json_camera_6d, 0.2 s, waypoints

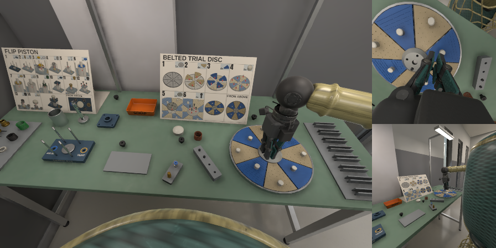R 290 95 600, 1 77 63, -100 7 -7, 8. Base. Head 17 47. Camera 601, 0 -69 -73
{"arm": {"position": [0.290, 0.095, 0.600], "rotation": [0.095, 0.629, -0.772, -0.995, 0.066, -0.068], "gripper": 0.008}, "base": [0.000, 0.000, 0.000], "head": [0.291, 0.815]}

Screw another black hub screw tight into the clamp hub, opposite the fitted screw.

{"arm": {"position": [0.328, 0.093, 0.602], "rotation": [0.383, 0.575, -0.724, -0.922, 0.284, -0.262], "gripper": 0.000}, "base": [0.000, 0.000, 0.000], "head": [0.289, 0.815]}
